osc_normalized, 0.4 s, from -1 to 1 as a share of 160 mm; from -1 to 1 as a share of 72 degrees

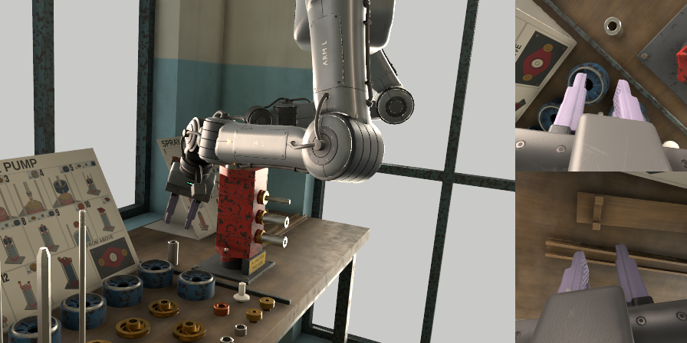R 201 -273 134, 6 -7 -100, 7 -99 7, 33. L 312 59 136, 30 -22 -93, -94 -22 -25, 33. Base. Camera 24 1089 452, 11 -98 -18, -99 -13 7

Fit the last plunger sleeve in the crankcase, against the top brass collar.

[0.000, 0.000, 0.000, 0.000, 0.000, 0.000, 0.29, 0.179, -0.365, -0.137, 0.158, 0.207, 0.009, 0.29, 0.000, 0.000, 0.000]
